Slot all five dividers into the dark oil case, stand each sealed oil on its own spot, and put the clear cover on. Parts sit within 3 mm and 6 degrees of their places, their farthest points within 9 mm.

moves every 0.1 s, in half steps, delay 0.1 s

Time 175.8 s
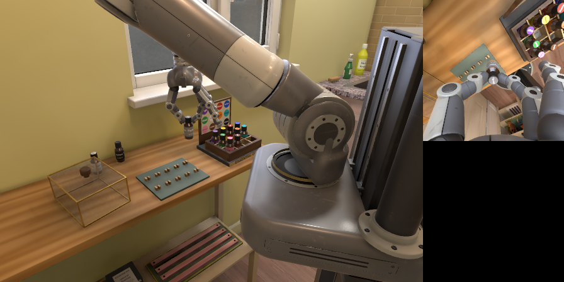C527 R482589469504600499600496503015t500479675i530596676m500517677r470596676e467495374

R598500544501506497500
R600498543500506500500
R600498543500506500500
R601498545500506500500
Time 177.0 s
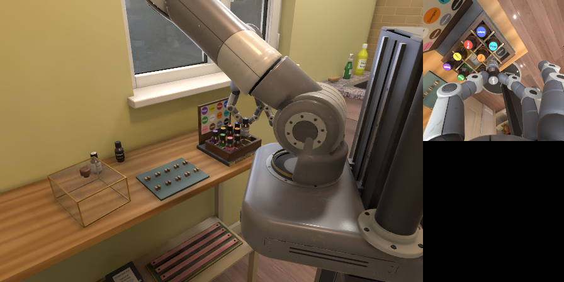C527 R530601490504600498600496494015t500479675i530596676m500517677r470596676e479496413

hold
hold
hold
hold
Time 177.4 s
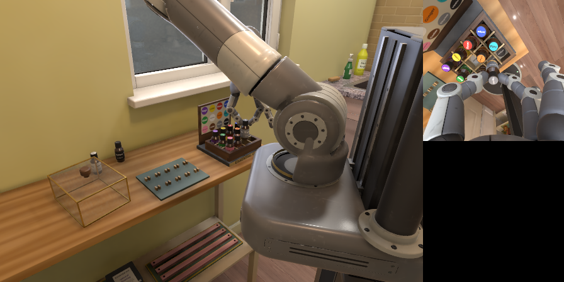C527 R530602490504600499600496494015t500479675i530596676m500517677r470596676e478496413

R497500499
hold
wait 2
R502504499500502500500
R502512499
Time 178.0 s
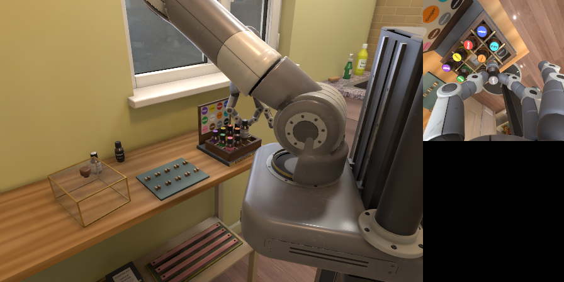C527 R530602490504600499600496494015t500479675i530596676m500517677r470596676e478496413

R500524500499500498500
R500532500
R500538500
R500538500
